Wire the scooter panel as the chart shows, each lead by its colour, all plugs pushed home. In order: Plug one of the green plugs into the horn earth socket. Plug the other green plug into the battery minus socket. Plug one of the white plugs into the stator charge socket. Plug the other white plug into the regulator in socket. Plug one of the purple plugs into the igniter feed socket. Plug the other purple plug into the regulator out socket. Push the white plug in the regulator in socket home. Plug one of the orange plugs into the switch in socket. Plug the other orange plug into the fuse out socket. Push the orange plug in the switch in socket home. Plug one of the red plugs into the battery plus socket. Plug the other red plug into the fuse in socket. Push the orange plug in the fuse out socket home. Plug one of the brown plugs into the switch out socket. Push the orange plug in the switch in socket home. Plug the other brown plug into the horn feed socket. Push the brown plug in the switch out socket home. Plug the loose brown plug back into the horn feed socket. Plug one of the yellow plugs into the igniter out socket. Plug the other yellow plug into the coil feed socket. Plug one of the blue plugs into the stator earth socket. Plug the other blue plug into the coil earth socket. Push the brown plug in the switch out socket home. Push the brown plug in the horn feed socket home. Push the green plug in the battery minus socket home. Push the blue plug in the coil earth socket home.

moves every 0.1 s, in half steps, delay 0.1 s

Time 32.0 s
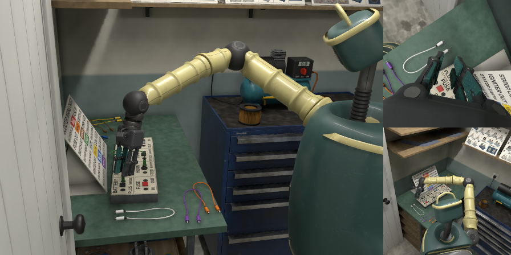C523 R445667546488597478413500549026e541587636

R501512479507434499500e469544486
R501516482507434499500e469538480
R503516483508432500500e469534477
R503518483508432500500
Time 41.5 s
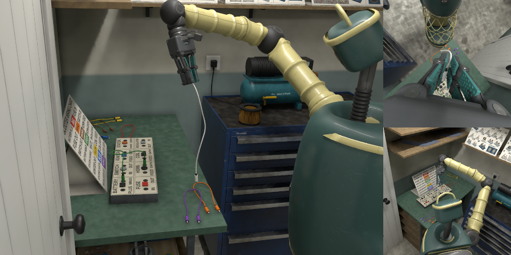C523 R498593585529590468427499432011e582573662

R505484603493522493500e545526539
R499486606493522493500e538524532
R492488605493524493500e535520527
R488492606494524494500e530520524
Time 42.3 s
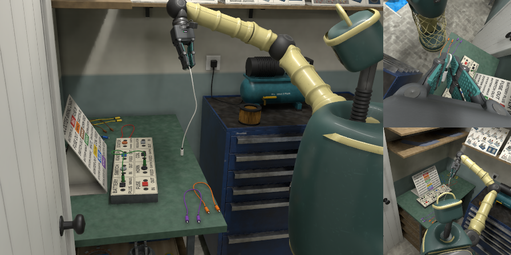C523 R494592629521583448408500462011e594583674

R458540560492522497500
R456544555492524497500
R454550552492526497500
R448562544490526499500
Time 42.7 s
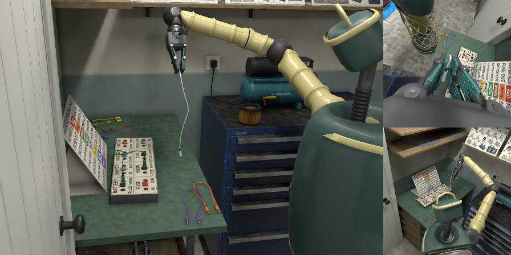C523 R484602642514578439402500479011e592589676

R441572531492524500500e482544510
R432578520492522500500
R427580512492520500500
R424578506494516500500
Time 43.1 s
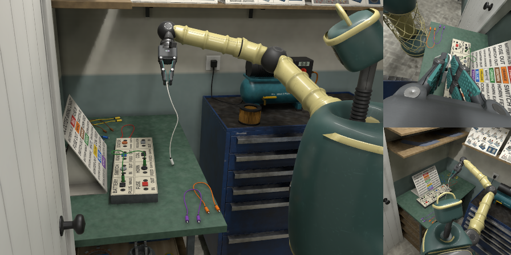C523 R471618648504574432400500495011e586598677

R424580503496514501500
R424580503496514501500
R425582502496514501500e446546486
R426582500496510501500
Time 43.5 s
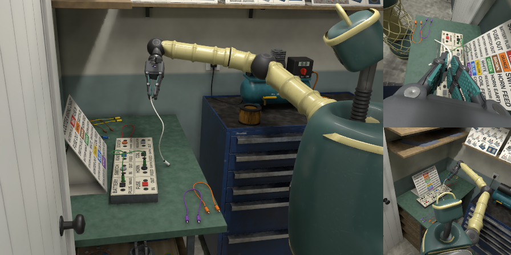C523 R455635649497571430400501504011e575606673

R428584499499508501500
R432584497
R436586496
R441584495
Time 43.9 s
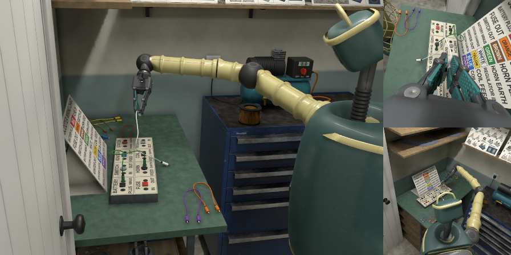C523 R440653650495570429400501508011e561615667

R448584493
R459574493
R466564494e462542473
R470556493e466538475
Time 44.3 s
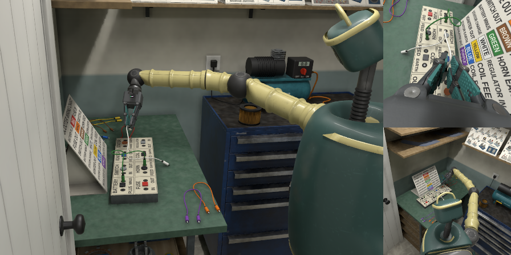C523 R431669650495570429400500508011e550624660

R476554493e472532477
R480544494e477528480
R484538496
R492524497
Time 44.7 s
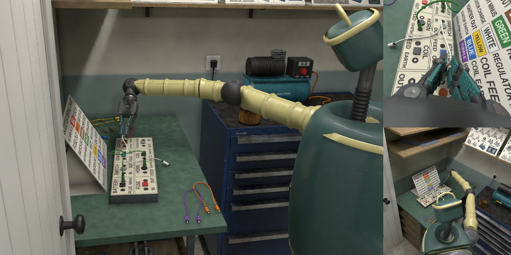C523 R427679649495570429400500508011e545630655

R497514497
R499504499
R499502499
hold
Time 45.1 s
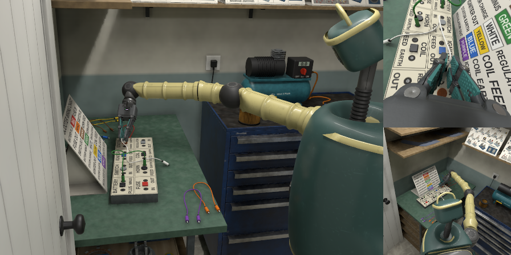C523 R426681649494570429400500508011e544632654

R499500499
hold
hold
hold
R501512493
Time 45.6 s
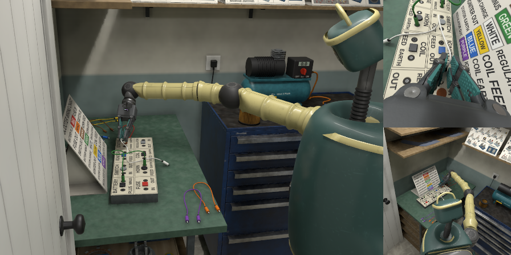C523 R426681649495570429400500508011e544632654

R503524492
R503524494
R501516499
R500508500
